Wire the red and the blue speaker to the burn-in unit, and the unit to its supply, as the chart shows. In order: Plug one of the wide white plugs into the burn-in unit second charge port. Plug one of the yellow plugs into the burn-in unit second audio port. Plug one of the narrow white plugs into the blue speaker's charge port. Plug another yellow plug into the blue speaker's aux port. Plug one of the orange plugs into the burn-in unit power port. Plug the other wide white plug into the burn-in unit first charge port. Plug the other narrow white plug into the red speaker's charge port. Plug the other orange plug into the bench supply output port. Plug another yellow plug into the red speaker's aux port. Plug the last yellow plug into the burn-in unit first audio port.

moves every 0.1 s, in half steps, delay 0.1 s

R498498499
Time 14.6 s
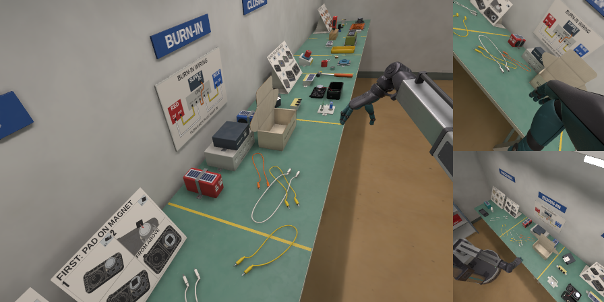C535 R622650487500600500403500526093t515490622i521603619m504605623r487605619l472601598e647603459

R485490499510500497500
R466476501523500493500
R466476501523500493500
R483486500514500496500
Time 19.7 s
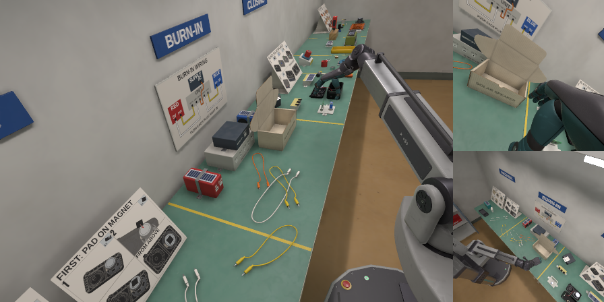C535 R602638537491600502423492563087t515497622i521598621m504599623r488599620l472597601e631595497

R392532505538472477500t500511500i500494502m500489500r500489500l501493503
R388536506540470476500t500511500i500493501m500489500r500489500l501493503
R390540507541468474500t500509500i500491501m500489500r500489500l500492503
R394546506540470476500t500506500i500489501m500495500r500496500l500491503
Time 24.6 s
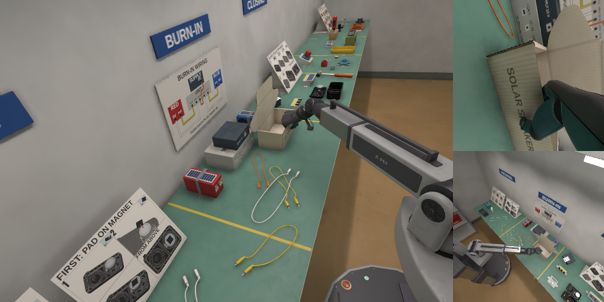C535 R561680541512582555402500521002t515536622i521554621m504552623r488552620l472575608e589635486

R498478499t504530484i499486494m501491495l501499500
R498458499t504530483i499483493m501490495
R501442498t504529485r501496498
R504434499t504528485m500489494r501494497l500498500
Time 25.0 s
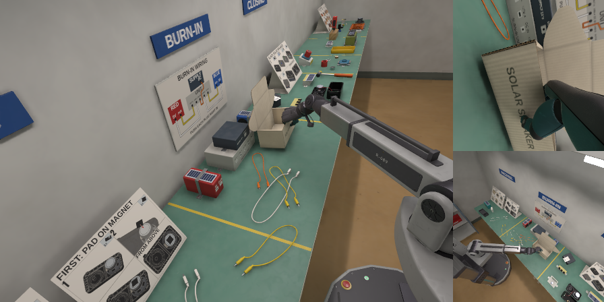C535 R561674541512582555402500521000t515540621i519554620m505552623r487551621l473574608e589631486

R510436501500504500500r501494497
R516444503500510500500i503483493l500498500
R517458506500520500500t503528484l500498500
R517472506500530500500
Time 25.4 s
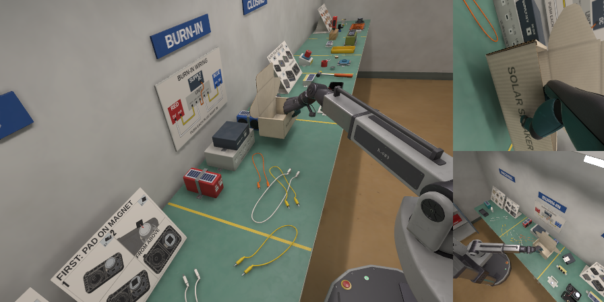C535 R565661541515583554404500527000t516540621i518553620m507551623r488548619l473572608e590620486

R520482505500536500500
R523486506500538500500i502484493m498489494l500498500
R527492507502538501500
R529498508503538499500
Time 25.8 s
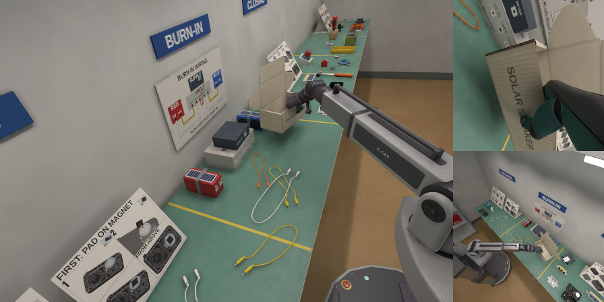C535 R570657543529583548414500551000t517540621i520553620m508551622r488548620l472570608e588616483

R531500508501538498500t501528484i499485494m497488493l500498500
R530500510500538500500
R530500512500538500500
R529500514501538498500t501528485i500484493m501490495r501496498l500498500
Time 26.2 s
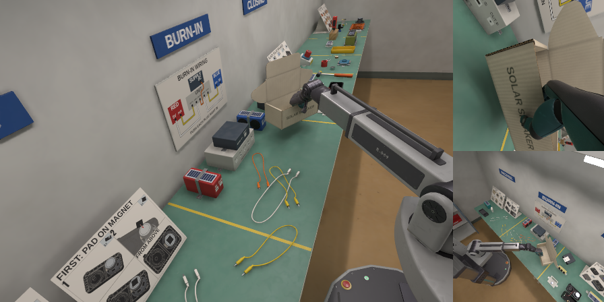C535 R578657545541583538432500573000t516540621i519553621m503550622r488548619l472568608e586615483

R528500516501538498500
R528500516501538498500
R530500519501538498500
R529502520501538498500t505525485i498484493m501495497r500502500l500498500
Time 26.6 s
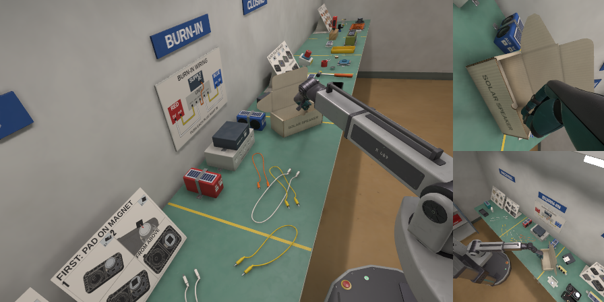C535 R586657548551583523458500591000t515547619i522553620m503547621r488544617l472566608e582615489

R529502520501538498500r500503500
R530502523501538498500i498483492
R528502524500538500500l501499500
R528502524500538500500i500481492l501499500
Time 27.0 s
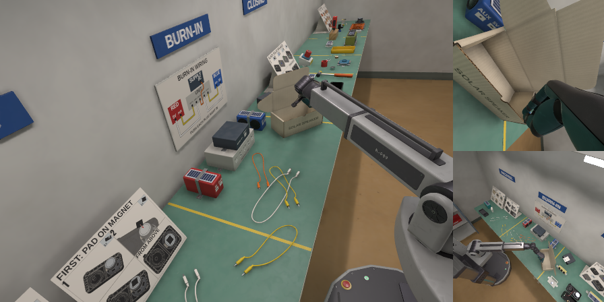C535 R592657552555583510482500598000t514548618i521554621m503548621r488547617l472564608e580615495

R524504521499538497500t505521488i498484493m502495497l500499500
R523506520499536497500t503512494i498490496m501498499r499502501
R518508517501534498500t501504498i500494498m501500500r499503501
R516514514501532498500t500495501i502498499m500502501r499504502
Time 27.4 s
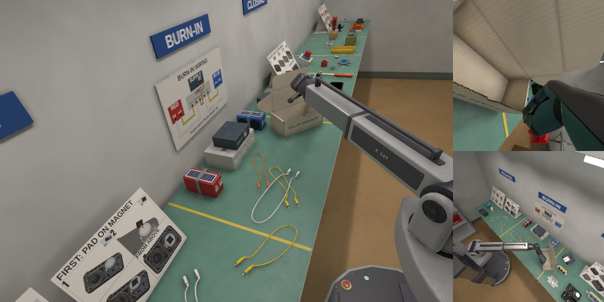C535 R599659556556583493512500599000t515548619i521555621m504548622r488549618l472563608e577616508

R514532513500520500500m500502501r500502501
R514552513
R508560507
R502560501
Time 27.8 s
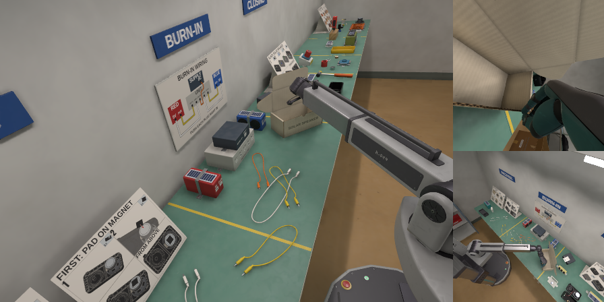C535 R602667559555583488521500598000t515544619i522554620m504549622r488551619l472563608e577622513

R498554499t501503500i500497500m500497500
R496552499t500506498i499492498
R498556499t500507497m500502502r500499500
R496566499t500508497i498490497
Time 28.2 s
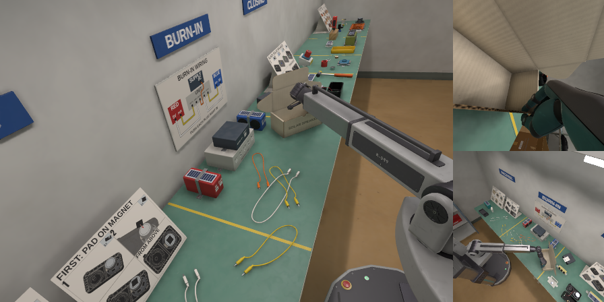C535 R602671559556582490521498598000t516543620i523558622m505542618r488551619l472563608e577628513

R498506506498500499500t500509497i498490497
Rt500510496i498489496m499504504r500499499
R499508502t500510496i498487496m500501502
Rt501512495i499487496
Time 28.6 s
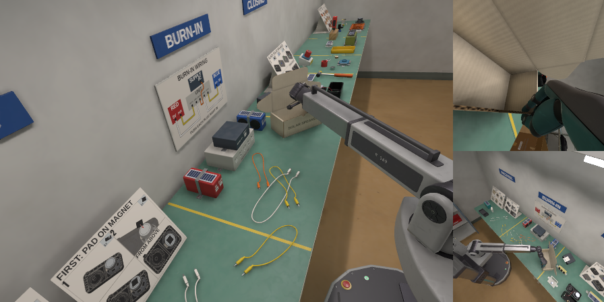C535 R602671560556582490521497598000t516545620i522558622m504542619r488549618l472563608e577628513

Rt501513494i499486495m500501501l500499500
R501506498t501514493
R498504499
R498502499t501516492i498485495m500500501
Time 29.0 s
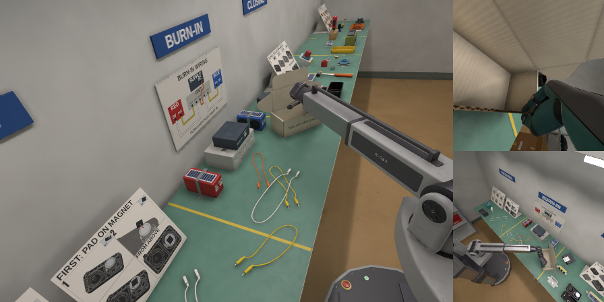C535 R602671560556582490521498598000t516545620i523557622m505542619r488549618l472562608e577628513

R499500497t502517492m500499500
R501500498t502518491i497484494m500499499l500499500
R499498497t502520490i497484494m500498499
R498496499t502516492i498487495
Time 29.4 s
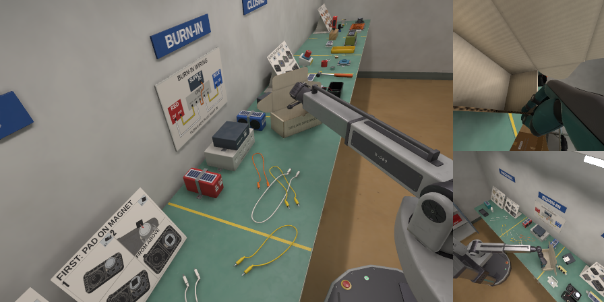C535 R602671560556582490521498598000t516545620i521557622m504542619r488549618l472562608e578628513

Rt501505498i500495499m500499500
Rt501499500i501500500m501500500l500501500
Rt500499500m500501500r500501500l500502500
Rt500499500i501500500m500501500r500502500l500502500
Rt499499500m500502500r500502500l500502500
Rt499497499i500502500m500504500r500504500l500504500
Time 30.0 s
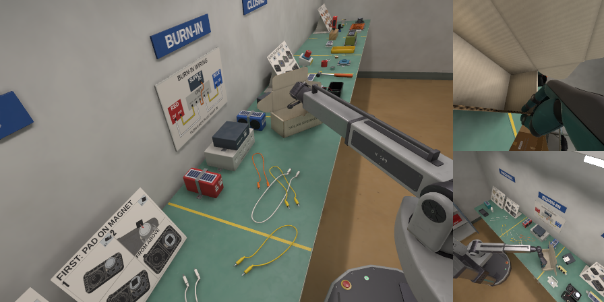C535 R602671560556582489521498598000t517543621i523559622m504542620r488550618l472563608e578627513

Rt499493500i499505501m499511502r500508501l500507500
Rt498488501i498508501m499521505r500511501l500510500
Rt498485502i498510501m499524505r500511501l500510500
Rt499486501i498510500m500518502r500512500l500510499
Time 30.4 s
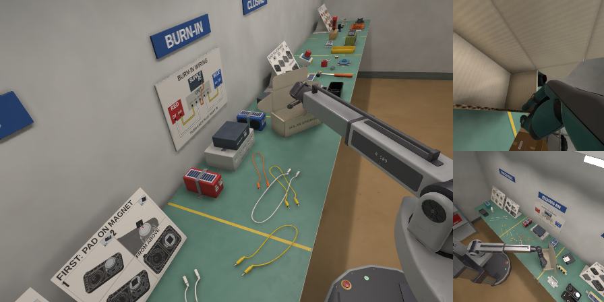C535 R602670560556582490521498598011t516535621i522567623m504554621r488560619l472572608e577627513

Rt500492500i498505498m501516500l500506499
Rt500497500i498500498m501516500l500502500
Ri498496498m501515501r500502500l500499500
R498498499t500497500i498496499m501517501r500504500l500501500
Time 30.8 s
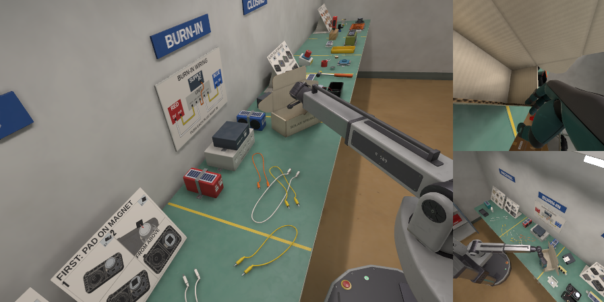C535 R602670560556582490521498598035t515525622i522581622m504569621r488570619l472579607e578627513

R498484499t500493500i497496499m501519501r500507500l500505499
R496472499t500493500m501519501r500507500
R493466496500498500500i497491500m501517501l500502499
R489468494500492500500i498488501
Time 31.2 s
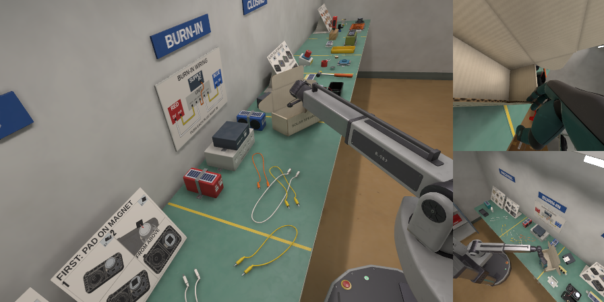C535 R602668560556582490521498598048t515520622i521586621m504579621r488576619l472583606e577625513

R486480493500484500500i498486501m502511501l501498500
R480490491500476500500i499484500m502509501
R475496487498470499500i499483500m502509502l500499501
R471500486498466499500i499482499m502509502l500499501
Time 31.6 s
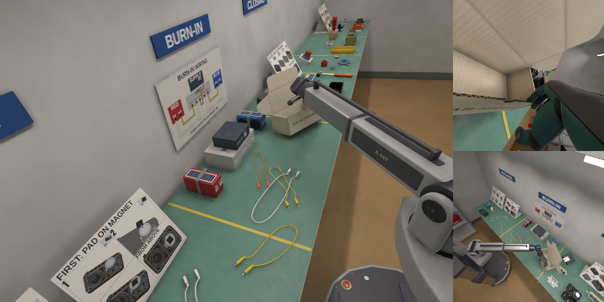C535 R599663559556583496510498599051t515518622i521586622m504581621r488578619l473581606e578621509

R471500486500464500500i498481499m502509502
R471500486500464500500i498481499m502510502l500499500
R472500484500464500500i498481499l500499500
R471500486498464499500i498482499m501512503
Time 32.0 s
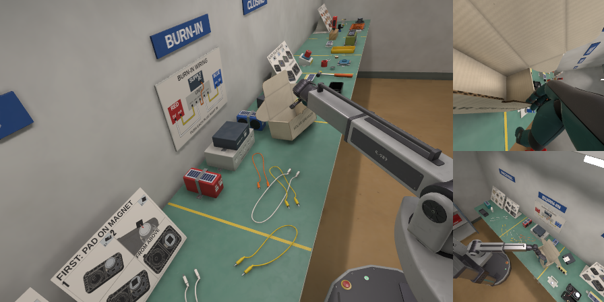C535 R593663556556582512481499598046t515518622i521581623m504576622r488578619l472580607e580621499

R471500486498464499500i498482498m501514502
R471500486497464501500m501515502l500499500
R474502485499466502500i498482498
R477504488500468500500m502516502
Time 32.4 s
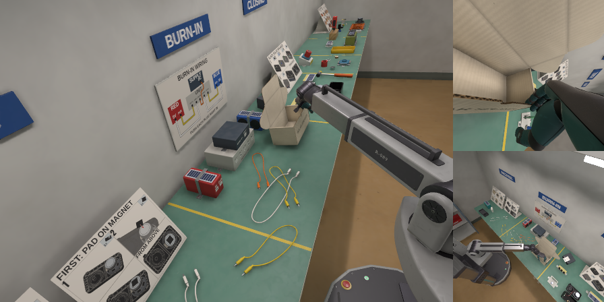C535 R587663554551582525456500590044t515518622i521579623m504575623r488578619l472579607e583621493

R482512492498476499500m502517502l501499500
R486520493497484501500m502517501
R491532495i498482498m502517501
R496542499i498482497
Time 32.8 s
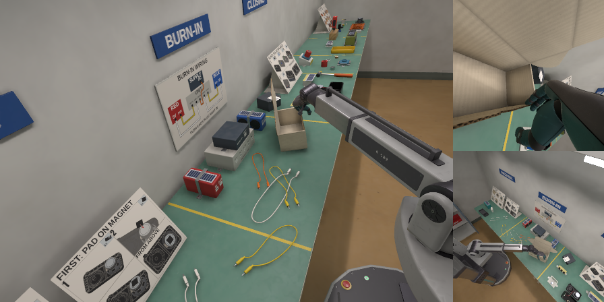C535 R583666552546583533442500582045t515518622i521579623m504577624r488578619l473578607e585624491

R498546499500498500500m502516500
R499552497498498499500t500501500i500488498m502504500r500499500l499492501
R500562500t500505500i501494500m503496500r500495500
R499564502i500496500l500492501
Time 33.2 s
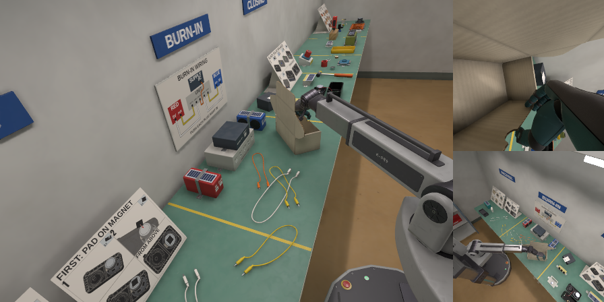C535 R583672552545582536442497581044t515518622i522574623m498579622r487577619l472574607e586631490

R497556501t500504500m507496501r501495500l500493500
R498506506498500499500t500498500i499502500m506498501r501503500l500508499
Rt500496500i499502500m508498502
R498508506i498502500m507497501
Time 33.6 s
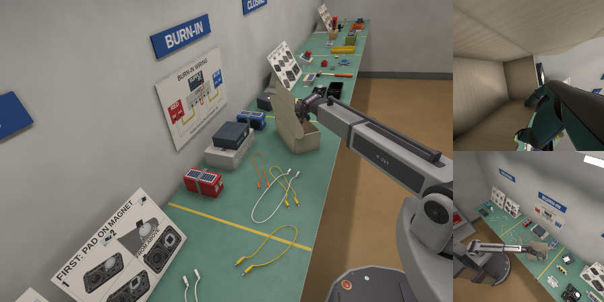C535 R583673552543582539442492581040t515522622i522575623m497578622r486572619l472569608e586632489

Ri498502500m506499501l500504500
Rt501500500i497502500m507499501
R497510501
R497508501
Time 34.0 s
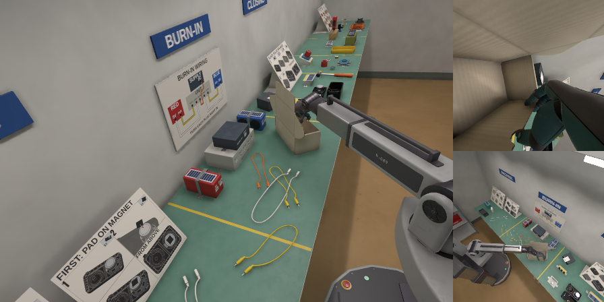C535 R583673553543582538442493581044t515518622i522577623m500577623r487576619l472579607e586631489

R500508500m507498500
R500506500i496499499m507498500
Rm508498500
R497504501i496497500m508498500
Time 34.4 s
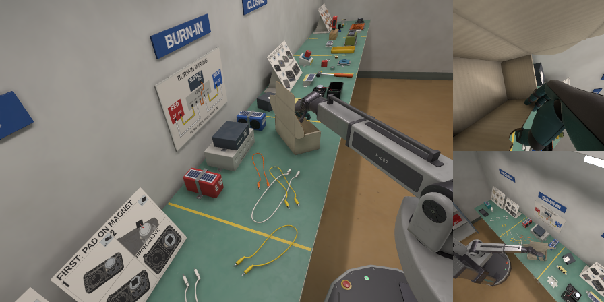C535 R583672553543582538442493581045t515519622i523579623m502577623r487577619l472579607e586630489

R498504499i495496500m508498500
R500504500i495495500m508498499
R500502500m508498499
R500500500i494494499
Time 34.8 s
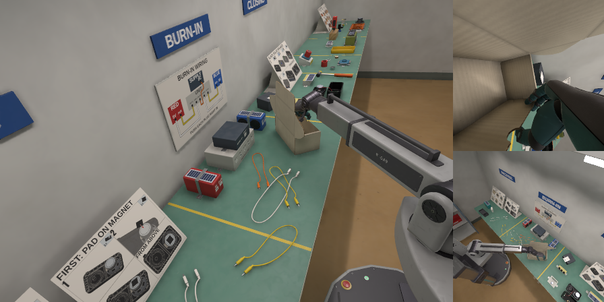C535 R583672553543582537442494581045t515519622i523580623m503576623r487577619l472579607e586629489

Rt500503500i497496500m502495500r501497500l500497501
R498502499t500505500i497495500m500495500r501496500l500495501
R498500499i498494500m499495500r500496500
Rt499504500i498496500m500494500r500496500l501494500
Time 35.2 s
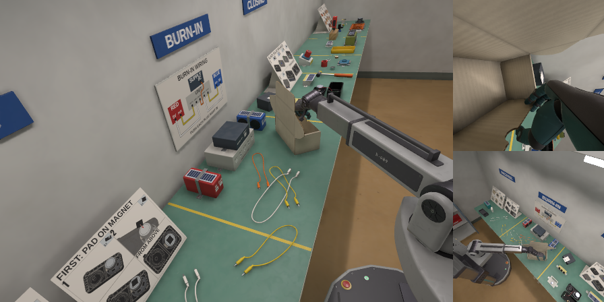C535 R583671553543582537442494581039t516522622i523579623m504572623r488574619l472575608e586629490

R501502498501500498500t499503500i498495500m501494500r500496500
Rt500503500i498493500m501494500r500496500l500496500
Rt500504500i498492499m501493499r500496500l500494500
R498502499t500504500i499490499m501493499r500496500l500494500
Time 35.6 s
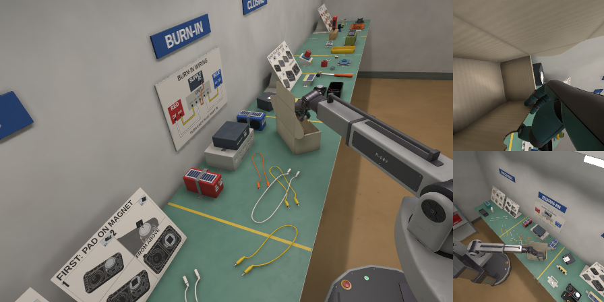C535 R583671553544582537441494581030t515525622i522575623m503567624r488569619l473570608e586629489

Rt500504500m501493499r500496500l500495500
Rt500504500i499494500m501494499r500496500l500496500
Rt500501500i499499500
Rt499489502i498510500m501492495r500493498l501497500
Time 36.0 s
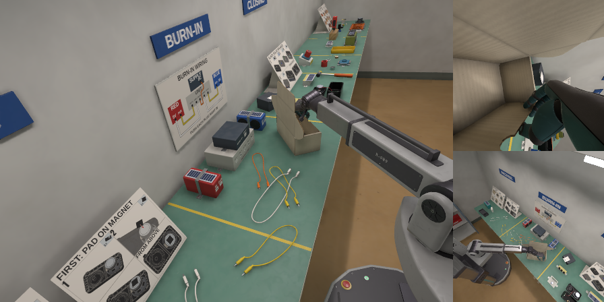C535 R583671553544582537441494581021t515529622i523569623m503561623r488564619l472564608e586629490

Rt500477503i496523499m502485484r501482488l504488496
Rt500466500i496526497m502481473r502476475l508476483
Rt501473499i495524495m501483471r503478468l508474469
Rm500492484r502486472l505484470
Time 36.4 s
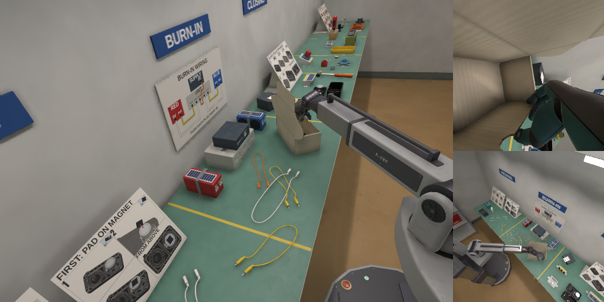C535 R583672553544582537442495581044t515509625i520589623m505546608r489546607l477549603e586629490

Rt500491498m501496491r501494487
Ri499504499m501499495l502499491
Ri499502499m501499496r501499497
Rr500499496
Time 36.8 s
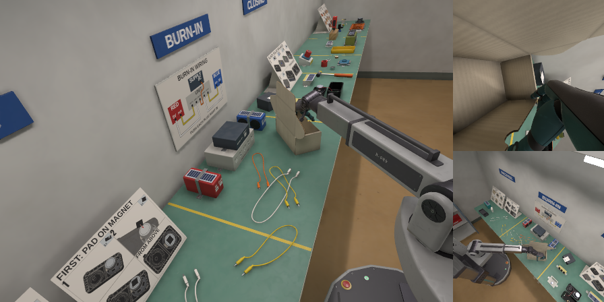C535 R583672553544582537442495581065t515490622i516603619m506537588r491532582l482533572e586629490

Rr500499496l500500499
R498488499
R498470499
R498460499
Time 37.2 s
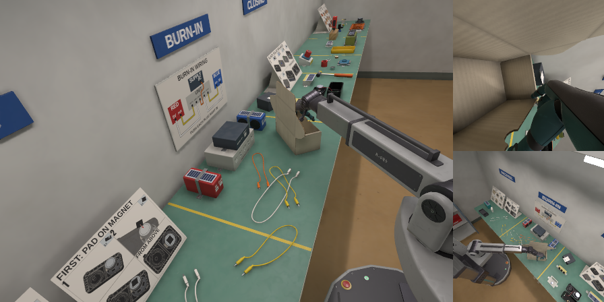C535 R583670553544582537441495581066t515490622i515604618m506537587r491531579l482532570e586627489

R498458499i500499500
R498460499
R498466499
R497476501
